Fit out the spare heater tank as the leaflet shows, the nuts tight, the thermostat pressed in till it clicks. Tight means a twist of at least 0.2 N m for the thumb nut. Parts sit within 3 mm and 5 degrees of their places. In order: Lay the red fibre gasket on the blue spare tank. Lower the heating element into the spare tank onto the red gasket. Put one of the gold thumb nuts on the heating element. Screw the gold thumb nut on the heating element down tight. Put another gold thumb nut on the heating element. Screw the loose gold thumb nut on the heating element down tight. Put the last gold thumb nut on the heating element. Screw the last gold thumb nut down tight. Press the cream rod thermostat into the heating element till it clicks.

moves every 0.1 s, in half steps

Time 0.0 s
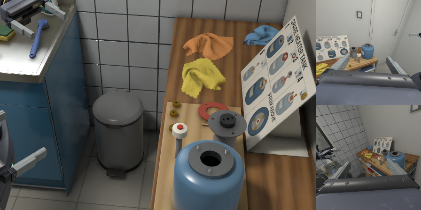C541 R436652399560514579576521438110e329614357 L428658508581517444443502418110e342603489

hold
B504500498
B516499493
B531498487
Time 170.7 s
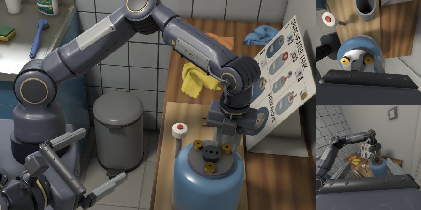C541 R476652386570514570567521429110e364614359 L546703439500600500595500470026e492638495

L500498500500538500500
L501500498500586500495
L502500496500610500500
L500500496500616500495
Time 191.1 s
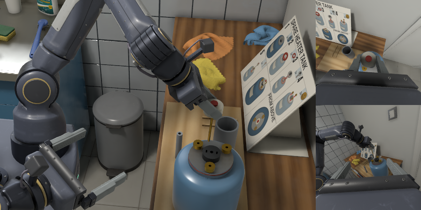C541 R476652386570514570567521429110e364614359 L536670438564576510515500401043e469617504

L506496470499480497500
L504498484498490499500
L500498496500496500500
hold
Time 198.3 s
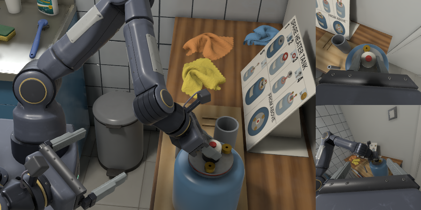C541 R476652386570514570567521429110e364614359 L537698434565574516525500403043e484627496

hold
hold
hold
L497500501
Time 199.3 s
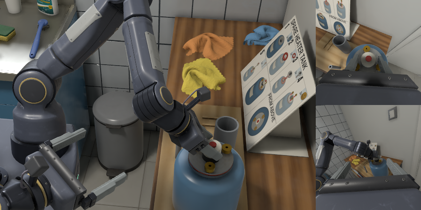C541 R476652386570514570567521429110e364614359 L537696434565574516525500403058e483626496

L484446496
L474428494
L468414493
L463412493e462470506
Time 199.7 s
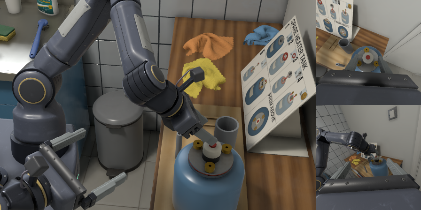C541 R476652386570514570567521429110e364614359 L531680432565574516525500403058e476619497

L462416492
L470436494
L480456495
L492480498
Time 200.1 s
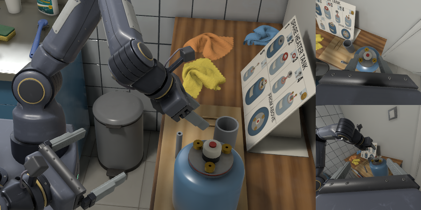C541 R476652386570514570567521429110e364614359 L526668431565574516525500403058e470615497

hold
hold
L497500501
hold
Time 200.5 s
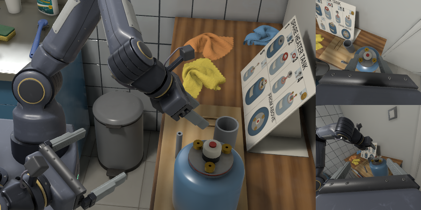C541 R476652386570514570567521429110e364614359 L526668431565574516525500403058e470615497

hold
hold
hold
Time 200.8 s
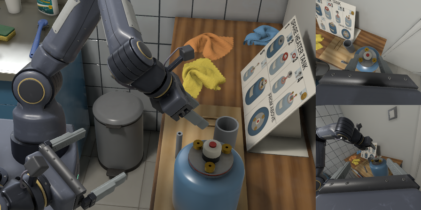C541 R476652386570514570567521429110e364614359 L526668431565574516525500403058e470615497

hold
hold
hold
hold
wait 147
done
